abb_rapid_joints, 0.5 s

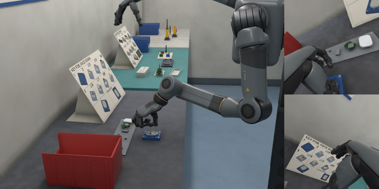R joints 100 40 -67 79 -109 84 -120, 604 46 1255, 0 0 -100, 100 0 0, 96, tips 17 -13 122, 29 106 123, 6 107 125, -18 107 121. L joints -15 13 -25 112 -23 -71 65, 451 219 838, 4 -9 -99, -82 -57 2, 16, tips 17 -24 108, 26 -68 109, 6 -44 74, -13 -40 66. Torso joints 751. Camera -67 1370 1446, 39 -85 -34, -91 -41 -2
T_ROB_R: MoveAbsJ [99.8,39.7,-67.0,78.5,-109.0,84.5,-120.1], vmax, fine, tool0;
T_ROB_R: g_MoveTo 96.0;
T_ROB_R: Set_thumb [16.8,-12.7,121.9];
T_ROB_R: Set_index [29.1,105.9,123.5];
T_ROB_R: Set_middle [5.6,107.0,124.6];
T_ROB_R: Set_ring [-18.0,106.8,121.1];
T_ROB_L: MoveAbsJ [-15.5,13.3,-25.3,112.4,-23.4,-70.6,65.2], vmax, fine, tool0;
T_ROB_L: g_MoveTo 15.7;
T_ROB_L: Set_thumb [17.3,-23.9,107.7];
T_ROB_L: Set_index [25.9,-68.5,109.0];
T_ROB_L: Set_middle [5.6,-43.7,74.4];
T_ROB_L: Set_ring [-13.1,-40.3,66.1];
Set_torso [750.6];

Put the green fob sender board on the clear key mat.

T_ROB_R: MoveAbsJ [99.7,39.8,-67.0,78.6,-109.1,84.4,-120.0], vmax, fine, tool0;
T_ROB_L: MoveAbsJ [7.7,11.7,-30.4,90.7,-21.3,-84.0,89.5], vmax, fine, tool0;
T_ROB_L: g_MoveTo 9.5;
T_ROB_L: Set_thumb [17.3,-28.2,107.9];
T_ROB_L: Set_index [24.8,-64.3,109.4];
T_ROB_L: Set_middle [5.6,-43.7,75.7];
T_ROB_L: Set_ring [-13.1,-40.3,67.4];
